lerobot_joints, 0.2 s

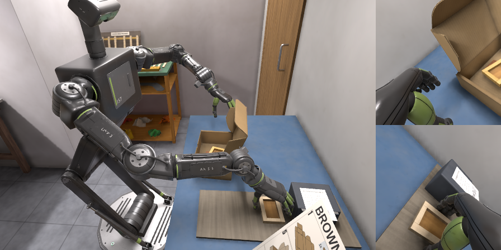R joints 62 19 -60 48 43 -50 16, 701 -193 28, 4 -8 -100, 98 19 2, 80, tips 15 -1 124, 21 94 125, 4 94 125, -12 94 122, -28 96 107. L joints 60 72 -77 119 50 -39 51, 472 234 110, 9 -23 -97, -96 22 -15, 70, tips 15 -4 124, 21 -89 126, 4 -89 125, -12 -90 122, -27 -90 109. Torso joints 426. Base. Camera 618 -743 694, -27 80 -54, 96 28 -6
{"right_j1.pos": 62.4, "right_j2.pos": 19.4, "right_j3.pos": -60.0, "right_j4.pos": 47.7, "right_j5.pos": 43.0, "right_j6.pos": -49.8, "right_j7.pos": 15.6, "right_grip.pos": 83, "right_thumb_x.pos": 15.2, "right_thumb_y.pos": -1.0, "right_thumb_z.pos": 124.3, "right_index_x.pos": 21.3, "right_index_y.pos": 93.8, "right_index_z.pos": 125.5, "right_middle_x.pos": 4.0, "right_middle_y.pos": 94.1, "right_middle_z.pos": 125.3, "right_ring_x.pos": -12.2, "right_ring_y.pos": 94.1, "right_ring_z.pos": 121.8, "right_little_x.pos": -27.5, "right_little_y.pos": 95.8, "right_little_z.pos": 106.7, "left_j1.pos": 60.4, "left_j2.pos": 71.8, "left_j3.pos": -76.6, "left_j4.pos": 119.0, "left_j5.pos": 50.3, "left_j6.pos": -39.3, "left_j7.pos": 50.5, "left_grip.pos": 73, "left_thumb_x.pos": 14.9, "left_thumb_y.pos": -4.2, "left_thumb_z.pos": 124.2, "left_index_x.pos": 21.1, "left_index_y.pos": -89.2, "left_index_z.pos": 125.6, "left_middle_x.pos": 3.6, "left_middle_y.pos": -88.9, "left_middle_z.pos": 125.5, "left_ring_x.pos": -12.3, "left_ring_y.pos": -90.0, "left_ring_z.pos": 121.8, "left_little_x.pos": -27.2, "left_little_y.pos": -89.9, "left_little_z.pos": 108.9, "t1.pos": 426.1, "forward.pos": 0.0, "left.pos": 0.0, "turn_left.pos": 0.0}

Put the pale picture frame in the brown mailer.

{"right_j1.pos": 62.0, "right_j2.pos": 18.6, "right_j3.pos": -59.9, "right_j4.pos": 45.8, "right_j5.pos": 43.1, "right_j6.pos": -48.5, "right_j7.pos": 14.8, "right_grip.pos": 83, "right_thumb_x.pos": 15.3, "right_thumb_y.pos": -0.9, "right_thumb_z.pos": 124.3, "right_index_x.pos": 21.2, "right_index_y.pos": 94.0, "right_index_z.pos": 125.5, "right_middle_x.pos": 4.1, "right_middle_y.pos": 94.6, "right_middle_z.pos": 125.3, "right_ring_x.pos": -12.2, "right_ring_y.pos": 94.3, "right_ring_z.pos": 121.8, "right_little_x.pos": -27.5, "right_little_y.pos": 96.0, "right_little_z.pos": 106.8, "left_j1.pos": 60.5, "left_j2.pos": 71.7, "left_j3.pos": -76.6, "left_j4.pos": 118.8, "left_j5.pos": 50.3, "left_j6.pos": -39.3, "left_j7.pos": 50.5, "left_grip.pos": 73, "left_thumb_x.pos": 14.8, "left_thumb_y.pos": -4.3, "left_thumb_z.pos": 124.2, "left_index_x.pos": 21.0, "left_index_y.pos": -89.5, "left_index_z.pos": 125.6, "left_middle_x.pos": 3.6, "left_middle_y.pos": -89.1, "left_middle_z.pos": 125.5, "left_ring_x.pos": -12.3, "left_ring_y.pos": -90.2, "left_ring_z.pos": 121.8, "left_little_x.pos": -27.5, "left_little_y.pos": -91.6, "left_little_z.pos": 108.8, "t1.pos": 426.1, "forward.pos": 0.1, "left.pos": -0.2, "turn_left.pos": 0.0}
